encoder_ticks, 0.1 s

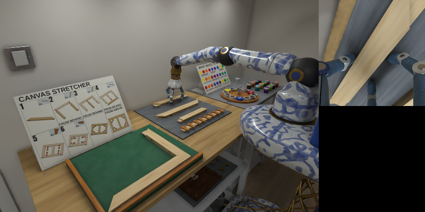R joints 13 83 43 34 -45 68 -168, 730 -14 825, 8 1 -100, -100 3 -8, 69, tips 0 -43 146, 37 21 146, -37 21 146. Torso joints 572. Base. Camera -106 833 1325, 69 -59 -42, -66 -75 -2
2192,2989,2533,2430,1538,2822,136,69,0,-43,146,37,21,146,-37,21,146,572,0,0,2048

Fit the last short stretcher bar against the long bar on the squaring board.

2179,3006,2535,2388,1543,2845,120,69,0,-42,147,37,21,146,-37,21,146,572,0,0,2048
